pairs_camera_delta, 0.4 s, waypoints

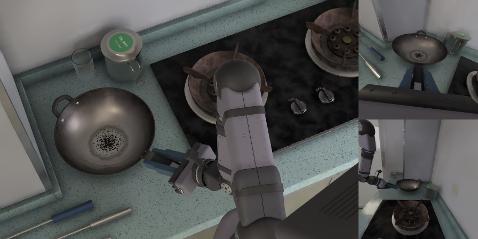R -68 102 1568, -72 -14 68, 54 -73 42, 29. Camera 2272, -2 -51 -86

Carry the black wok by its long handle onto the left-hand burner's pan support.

position x=+3 y=-22 z=-34 rotation rx=+0.1 ry=-0.3 rz=-0.4 grip=-29
